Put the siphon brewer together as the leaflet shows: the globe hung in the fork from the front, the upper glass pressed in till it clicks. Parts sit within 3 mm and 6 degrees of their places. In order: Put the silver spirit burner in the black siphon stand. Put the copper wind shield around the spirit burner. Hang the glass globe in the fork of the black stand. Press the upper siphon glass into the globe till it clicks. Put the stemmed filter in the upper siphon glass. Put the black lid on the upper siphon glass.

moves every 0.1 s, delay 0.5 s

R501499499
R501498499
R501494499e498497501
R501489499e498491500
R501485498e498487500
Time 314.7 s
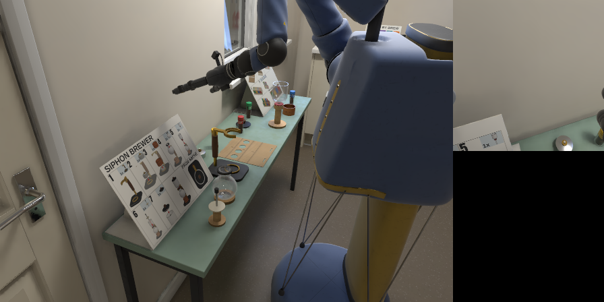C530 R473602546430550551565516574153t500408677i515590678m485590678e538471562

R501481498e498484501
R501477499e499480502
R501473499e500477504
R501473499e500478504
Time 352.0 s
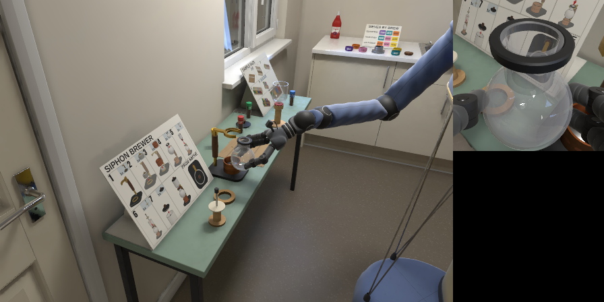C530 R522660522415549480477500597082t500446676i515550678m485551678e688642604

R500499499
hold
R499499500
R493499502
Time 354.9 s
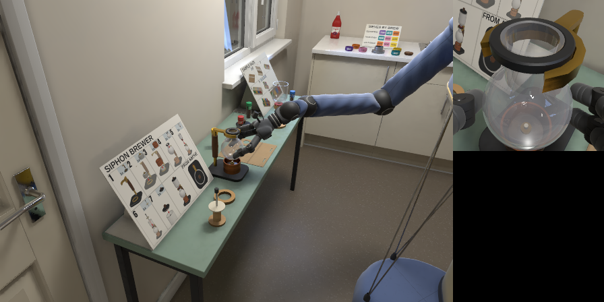C530 R510662540417554484481501598097t500439677i515558678m485559678e681639606

R534488525500503500500e532499520
R534485532499505499500e533496522
R533484537499506499500e533495522
R532484538499507499500e532494522
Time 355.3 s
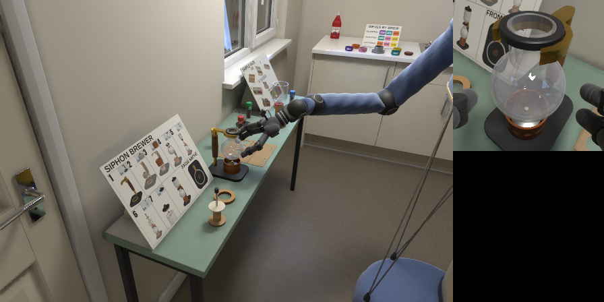C530 R520659542417554484481501598111t500433677i515566678m485566678e690640612

R531484539500508499500e531493521
R529483539500508499500e531491520
R529483539500508500500e531490520
R530483540500508500500e531489521
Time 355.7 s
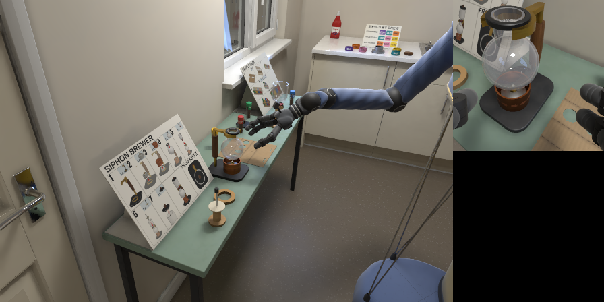C530 R534654554417554488487502599111t500433677i515566678m485566678e705639620

R530484540500508500500e531488520
R530484540500509500500e531486519
R529484540500509500500e530484519
R529484539501508500500e530483520
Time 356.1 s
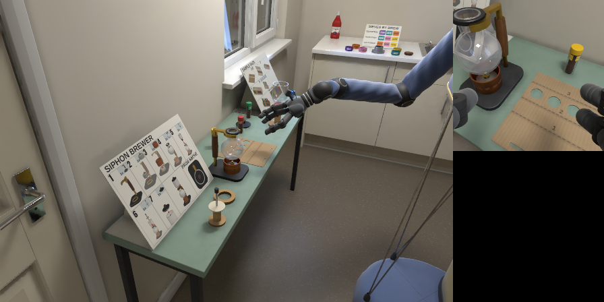C530 R547647572416555497498503600111t500433677i515566678m485566678e718635629

R530484539501508500500e531482520
R530484540501509500500e531480519
R530483539501509500500e531479518
R531483538501508500500e533477518
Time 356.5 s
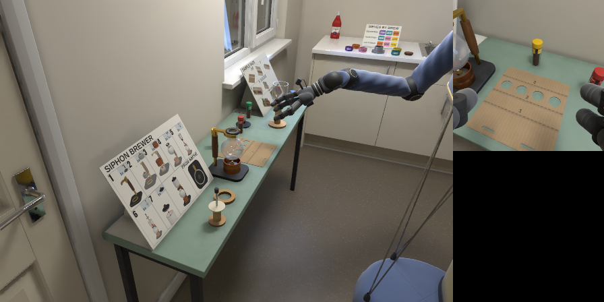C530 R560641590417555507511504599111t500433677i515566678m485566678e732629638

R530484539502508501500e533475518
R528486541502508501500e532473518
R525489544502508500500e529471519
R520491545502507500500e526470518
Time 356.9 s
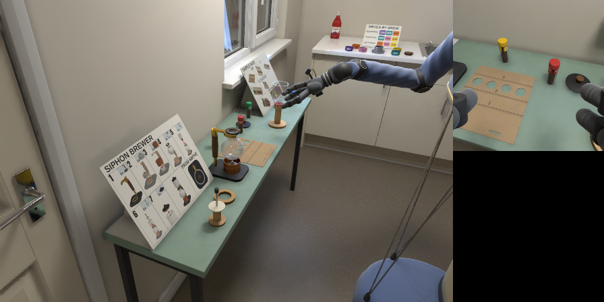C530 R573634608418555517522503597111t500433677i515566678m485566678e745621646

R513496544501505500500
R507500540501504500500
R499504529501503500500
R494506516501502500500
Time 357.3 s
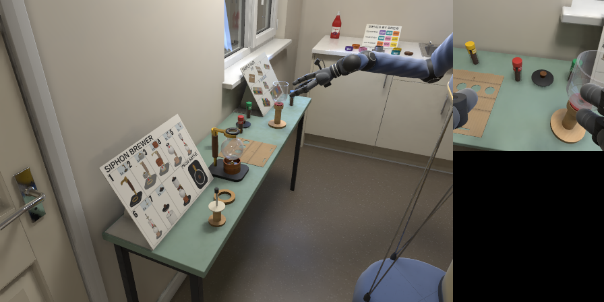C530 R586628626420554527533502594111t500433677i515566678m485566678e758610654

R494504507
hold
hold
hold
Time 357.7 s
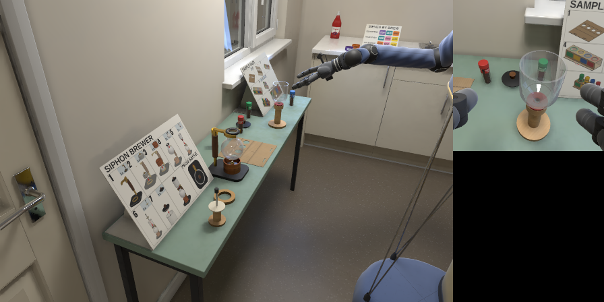C530 R590628645422553533540501592111t500433677i515566678m485566678e764602658

hold
R493504502t500508500i500496500m500495500
R486509505t500509500i500495500e490507498
R481513507t500506500i500495500m500495500e486510496
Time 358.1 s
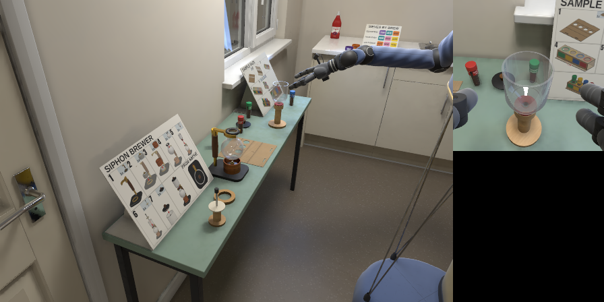C530 R588630648423553534541500591111t500433677i515566678m485566678e763603658

R479515507t500501500i500495500m500495500e485512494
R479515507i500495500m500494500e485512493
R480515507i500495500m500495500e485511494
R482512507t500502500i500495500m500495500
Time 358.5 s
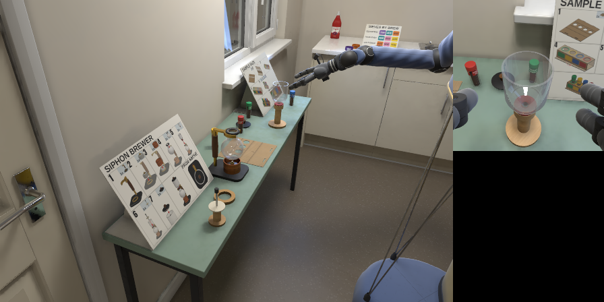C530 R586631649423553535541500591105t500437677i515564678m485563678e761605657

R486510505t500503500i500495500m500495500
R493505502t500504500i500495500m500495500
R498500500t500503500i500495500m500495500
Rt500504500i500495500m500495500
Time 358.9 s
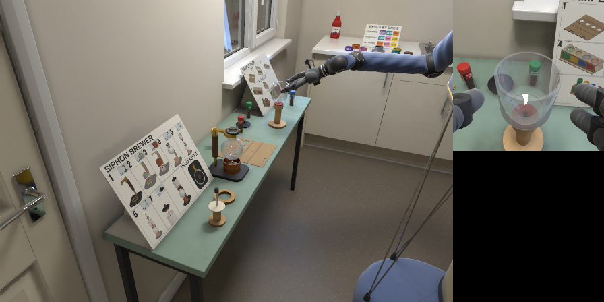C530 R577638652423553535541500591095t500440677i515558678m485557678e753611654

Rt500505500i500495500m500495500
Rt500505500i500495500m500495500
Rt500505500i500495500m500499500
Rt500505500i500495500
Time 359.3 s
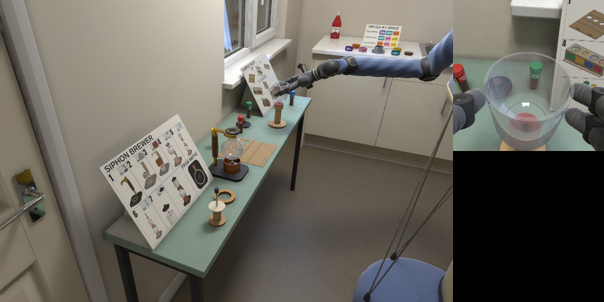C530 R572642655423553535541500591087t500443677i515552678m485551678e750613653

Rt500501500i500499500m500499500
Rt500509499i500493499m500491499
Rt500519497i500485498m500484498
R501497498t500526495i500480497m500479497
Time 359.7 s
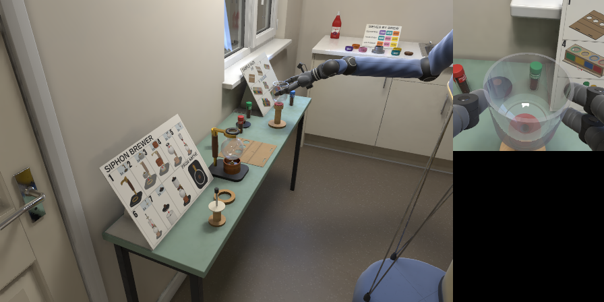C530 R572642655423553535541500591076t500449677i515546678m485547678e750613653

R501488498
R501477499t500527495i500479497m500479497
R500467499
R500462499e492509494
R500461498e488523481
R501462498e482529475
R500461499e475530474
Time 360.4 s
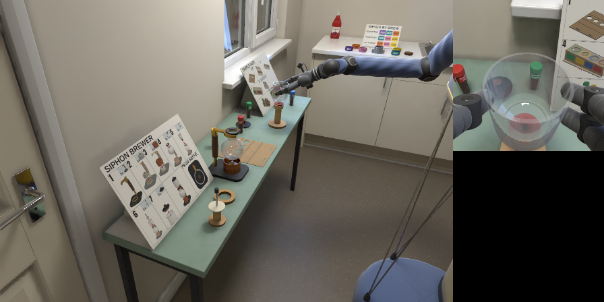C530 R572640655423553535541500591072t500451676i515544678m485545678e750612653

R499463496500500500500e468530471
R493466487501499501500e464532466
R487469475502498503500e466526470
R480474464503497504500e473516480
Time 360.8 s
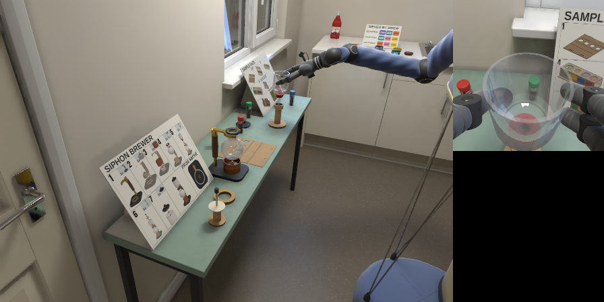C530 R572625654422553534541500591072t500451676i515544678m485545678e745620647

R476478456503495505500e479509487
R474482452503494504500e479507489
R474486451502493503500e477507489
R474488451501492503500e473505489
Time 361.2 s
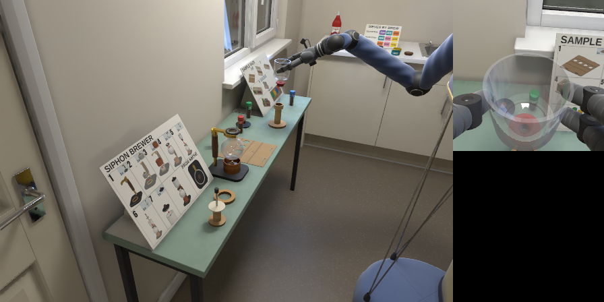C530 R570610651421551534539500592072t500451676i515544678m485545678e731632635

R474490450500491502500e471505488
R474490450500491501500e467503487
R474490450499491500500e465503486
R474491451499491500500e465501486
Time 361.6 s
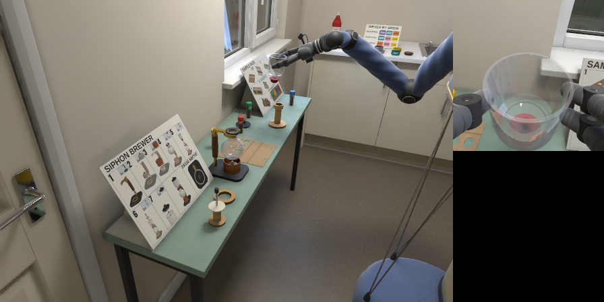C530 R559602633416546530533498595072t500451676i515544678m485545678e720635629

R474491451500491500500e465500486
R474491451500491500500e464499484
R474491451499492500500e463498483
R474491450499492499500e461497482
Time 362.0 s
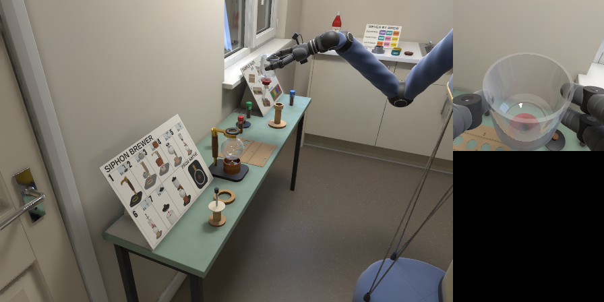C530 R548598612412544519521498598072t500451676i515544678m485545678e705637623

R474491450500491499500e460495480
R474490451500492499500e460493479
R474490450500492498500e460492478
R474493450500492498500e460490477
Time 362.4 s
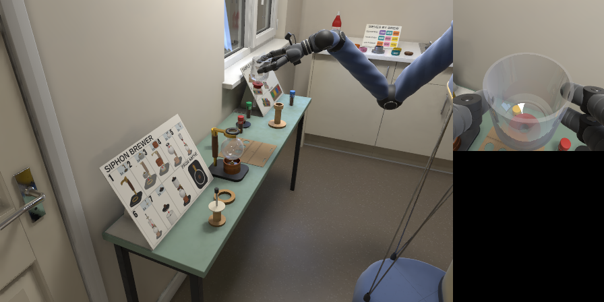C530 R536595591411544508508499600072t500451676i515544678m485545678e689637616

R475496450500492497500e462490476
R476499452500493496500e464490476
R478502455500493496500e468490475
R483504464500494497500e477498469
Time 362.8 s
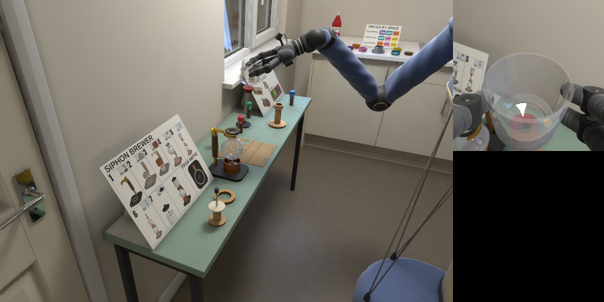C530 R525592570411546498497499600072t500451676i515544678m485545678e672634606

R489503475500496498500e486504466
R495501487e493503477
R499498495e498500492
Re500499501
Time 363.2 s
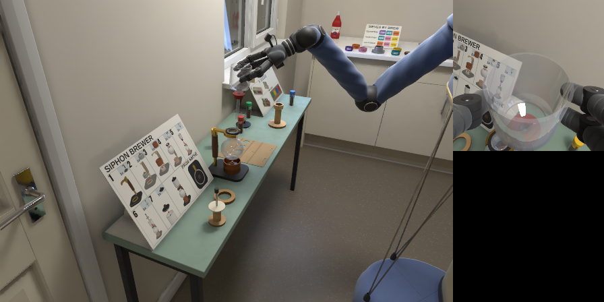C530 R514591549414550488486499599072t500451676i515544678m485545678e656630595

R501499499500500500500
hold
R500500498
R501506499
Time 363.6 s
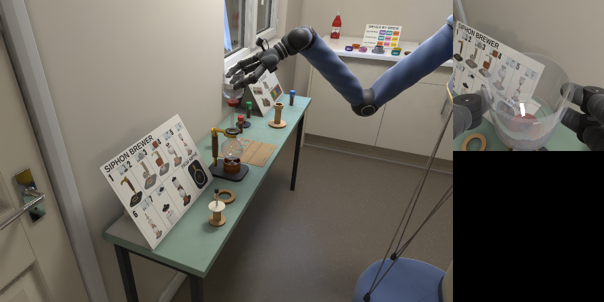C530 R509593540416552484481500598072t500451676i515544678m485545678e653632585

R501513499501500499500
R501518499
R501521498e516505514
R501527499e521507518
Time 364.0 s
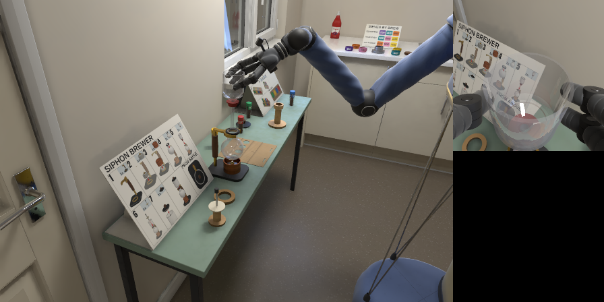C530 R509593540416552484481500598072t500451676i515544678m485545678e653632585

R501533499e524507518
R502531498e522507515
R502525499e517505513
R501517499e511503509
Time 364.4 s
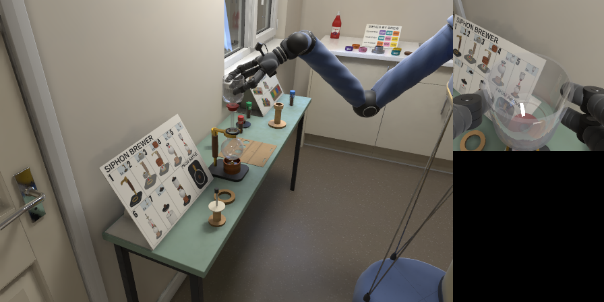C530 R509600540417554484481499598072t500451676i515544678m485545678e658634589

R501513499
R501509498
R501509498
R501509499
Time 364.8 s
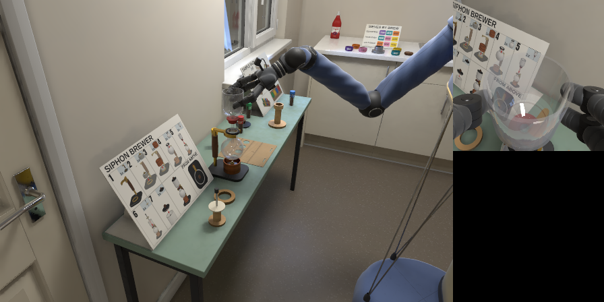C530 R509613540417554484481499598072t500451676i515544678m485545678e666636594

R501509499
R500508499
R500507499
R501505499
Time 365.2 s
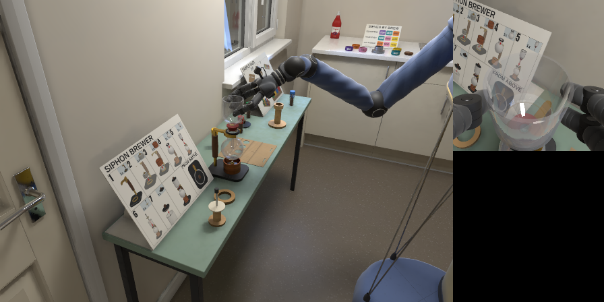C530 R509619540417553484481499598072t500451676i515544678m485545678e669637596

hold
R500501498
R500498498e497498502
R501496498
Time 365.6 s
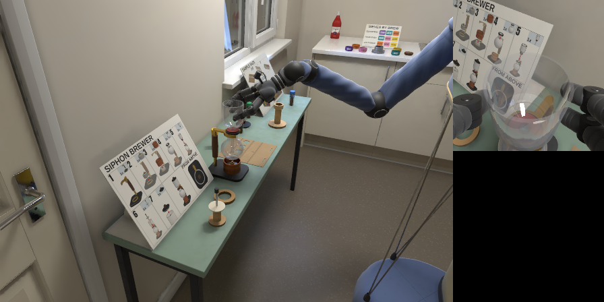C530 R509623540417553484481500598072t500451676i515544678m485545678e671638597

R501495499
hold
hold
hold
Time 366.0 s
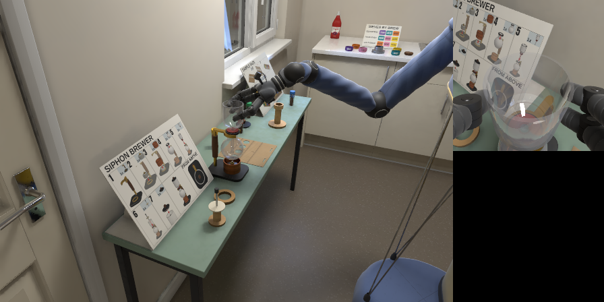C530 R509623540417553484481500598072t500451676i515544678m485545678e671638597

hold
hold
R500499499
R500500499
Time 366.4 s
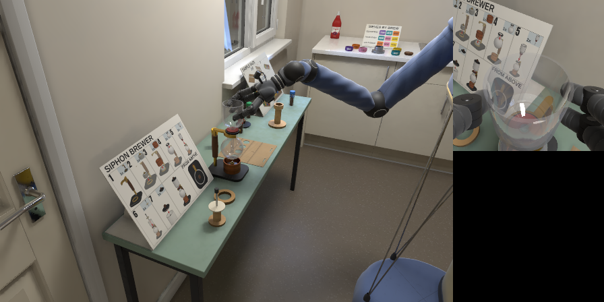C530 R509622540417553484481499598072t500451676i515544678m485545678e670638597

R500501499
hold
R501499498
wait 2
Rt500520497i500484497m500484498
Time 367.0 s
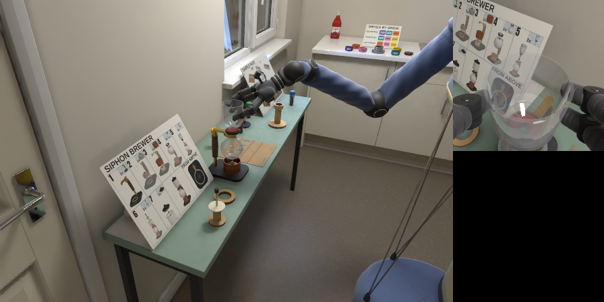C530 R509623540417553484481499598072t500451676i515544678m485545678e670638597

Rt500507499i500495499m500495499
R501498499t500499500i500501500m500501500
Rt500498500i500502500m500502500
Rt500497500i500503500m500503500
Rt500496500i500504500m500504500
R506497500t500489500i500513500m500512500
R514496501t500491500
R521495502t500495500
R526494503e516506505
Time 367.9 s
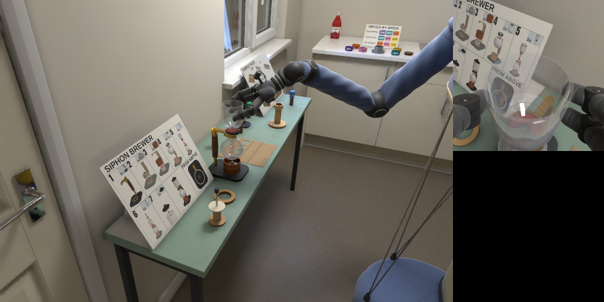C530 R509623540417553484481500598077t500448676i515547678m485548678e670638597

R528493504e517505506
R526493504e515505504
R516496502
hold
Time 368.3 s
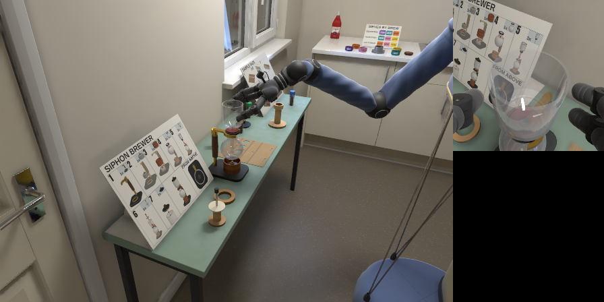C530 R514622541417553484481499598098t500439676i515559678m485559678e674639597

hold
hold
R510497496500499500500t500506500i500496500m500496500
R519496492501497500500t500514500i500488500m500488500
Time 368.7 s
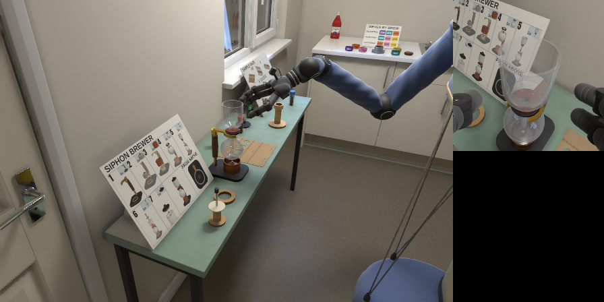C530 R524619543417553484481499598099t500439676i515559678m485560678e680642599

R522498479503493498500m500488500e501501498
R518501465505489497500i500488500m500488500e488497495
R505504455507486495500t500511500i500488500m500488500e471492489
R493507450507485494500t500511500i500488500m500488500e456487483
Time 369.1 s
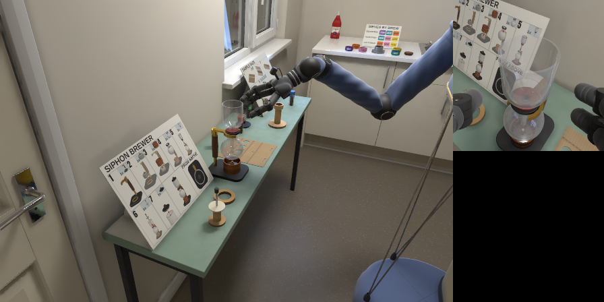C530 R526619543417553484481500598097t500440676i515559678m485559678e681642599

R481507450508485493500t500512500i500488500m500488500e445480481
R476508451508485492500t500512500i500488500m500488500e440474479
R473506453509485491500t500501500i500499500m500499500
R472506453510486491500t500507499i500494499m500494499
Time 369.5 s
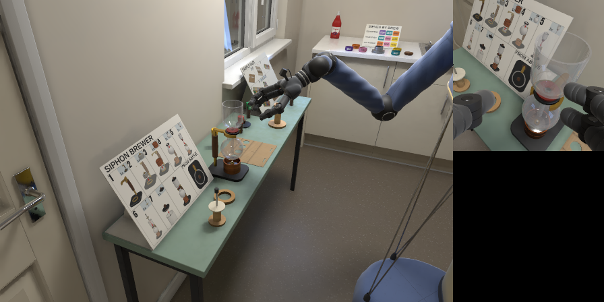C530 R533620530421557476467494594067t500454677i515544678m485544678e677642596

R472506454510487492500t500504500i500496500m500496500
R473507453511488492500i500495500m500495500
R473508453512489493500t500503500i500497500m500498500
R473508453512490493500t500512496i500490497m500491497
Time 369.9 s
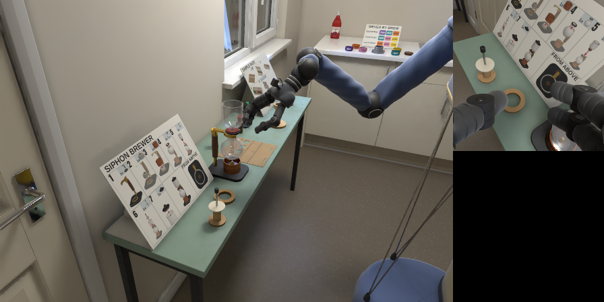C530 R523624509434568468446488584042t500467677i515531678m485531678e654632587

R474512454513491494500t500503499i500497499m500497499
R475515455513491495500t500507498i500493498m500493498
R477521459512492496500t500494503i500504502m500503502
R480524466511494497500t500495502
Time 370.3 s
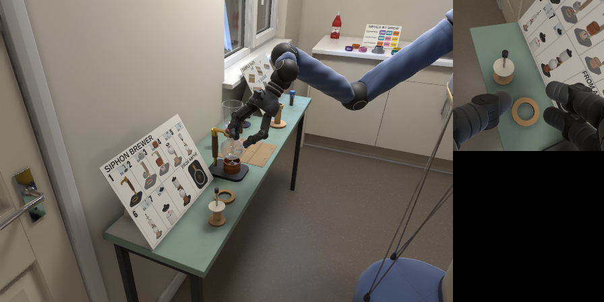C530 R511628489448579469431482570033t500472676i515527678m485527678e631616573

R487523478507496499500
R493518489504498500500i500502500
R498509497
hold
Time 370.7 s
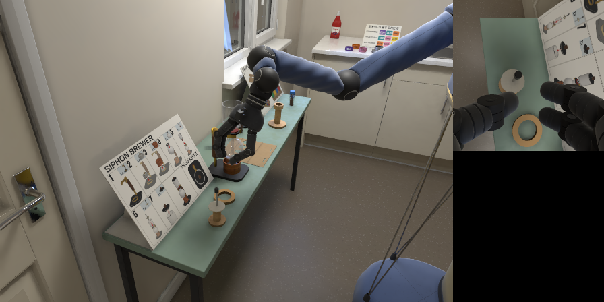C530 R500636471459588478420477556021t500478675i515521677m485522676e615599556

hold
R501499501
hold
hold
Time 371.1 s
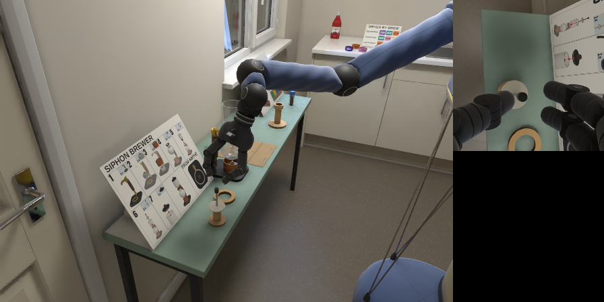C530 R496644464461591483418474550030t500473676i515526678m485525678e611594549

hold
hold
hold
R500505499t500505500i500495500m500495500
